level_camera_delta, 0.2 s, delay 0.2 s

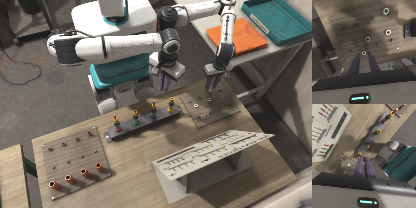R 57 753 534, -1 100 0, -78 -1 62, 9. L 320 945 689, 0 100 0, -96 0 -29, 30. Base. Camera 991, 3 85 52, 100 -3 0

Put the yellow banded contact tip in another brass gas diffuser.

R545527514500500499491 L500500500500500500500 B500500500
